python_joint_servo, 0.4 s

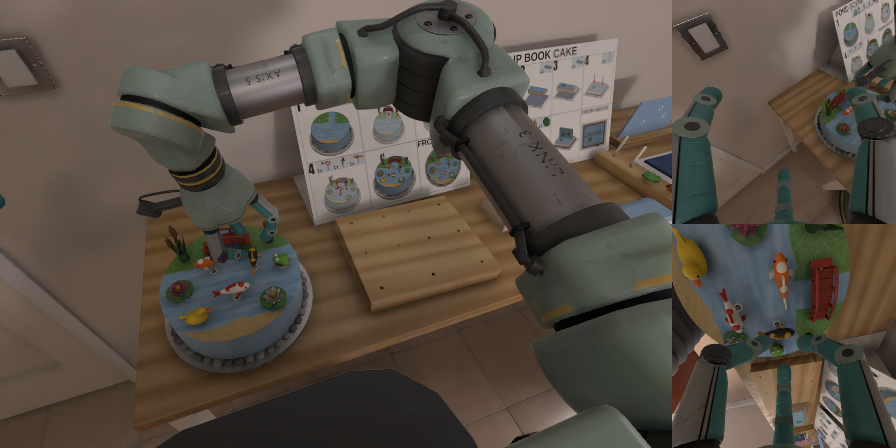R joints 104 8 -99 96 -121 113 -93, 472 -2 157, 11 -19 -98, 78 -59 20, 36, tips 0 -26 147, 23 13 146, -23 13 147. L joints 41 85 -19 135 -114 58 -64, 464 295 309, 76 -46 -46, -36 -89 28, 142, tips 0 82 147, 71 -41 147, -71 -41 147. Torso joints 375. Base. Head -19 46. Camera 102 -22 551, 65 -22 -72, -32 -95 0
right.servo_j([1.812, 0.132, -1.721, 1.680, -2.112, 1.968, -1.614])
right.gripper.move(0.036)
right.move_thumb(0.000, -0.026, 0.147)
right.move_index(0.023, 0.013, 0.146)
right.move_middle(-0.023, 0.013, 0.147)
left.servo_j([0.710, 1.486, -0.323, 2.353, -1.984, 1.004, -1.113])
left.gripper.move(0.142)
left.move_thumb(0.000, 0.082, 0.147)
left.move_index(0.071, -0.041, 0.147)
left.move_middle(-0.071, -0.041, 0.147)
torso.move(0.375)
base.move(0.000, 0.000, 0.000)
head.move(-0.327, 0.804)

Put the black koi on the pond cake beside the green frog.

right.servo_j([1.769, 0.388, -1.563, 1.997, -2.274, 1.878, -1.328])
right.gripper.move(0.037)
left.servo_j([0.709, 1.486, -0.323, 2.352, -1.983, 1.002, -1.113])
